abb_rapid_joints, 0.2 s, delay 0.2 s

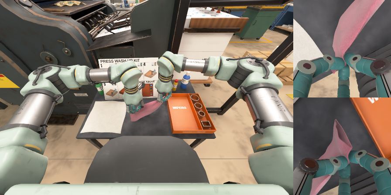R joints 92 25 -96 97 -120 103 13, 502 -92 140, -1 0 -100, -90 -44 1, 4, tips 0 1 141, 11 10 148, -10 11 148. L joints 86 25 -87 114 -129 113 -42, 422 68 142, -1 0 -100, -6 -100 0, 3, tips 0 12 147, 3 -3 141, -12 -3 147. Torso joints 266. Base. Head 0 48. Camera 105 0 599, 66 0 -75, 0 -100 0
T_ROB_R: MoveAbsJ [92.4,25.3,-95.6,97.0,-120.1,102.9,13.2], vmax, fine, tool0;
T_ROB_R: g_MoveTo 4.4;
T_ROB_R: Set_thumb [0.0,0.9,140.8];
T_ROB_R: Set_index [10.8,10.0,148.2];
T_ROB_R: Set_middle [-10.2,11.0,148.1];
T_ROB_L: MoveAbsJ [86.5,25.0,-87.5,114.0,-129.3,113.0,-41.9], vmax, fine, tool0;
T_ROB_L: g_MoveTo 3.2;
T_ROB_L: Set_thumb [0.0,12.0,147.3];
T_ROB_L: Set_index [3.0,-3.1,141.3];
T_ROB_L: Set_middle [-12.1,-3.4,147.5];
Set_torso [265.6];
Set_base [0.0,0.0,0.0];
Set_head [0.0,48.1];

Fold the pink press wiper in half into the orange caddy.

T_ROB_R: MoveAbsJ [96.0,21.7,-100.2,84.8,-114.2,99.3,-26.0], vmax, fine, tool0;
T_ROB_R: g_MoveTo 3.7;
T_ROB_R: Set_thumb [0.0,9.1,135.1];
T_ROB_R: Set_index [8.8,5.2,146.7];
T_ROB_R: Set_middle [-8.8,5.2,146.7];
T_ROB_L: MoveAbsJ [83.4,14.2,-82.1,111.9,-135.1,121.8,-7.2], vmax, fine, tool0;
T_ROB_L: g_MoveTo 0.6;
T_ROB_L: Set_thumb [0.0,9.9,146.4];
T_ROB_L: Set_index [-4.6,2.4,135.5];
T_ROB_L: Set_middle [-8.4,-5.1,146.6];
Set_base [-0.1,-0.1,0.0];
Set_head [0.1,48.0];
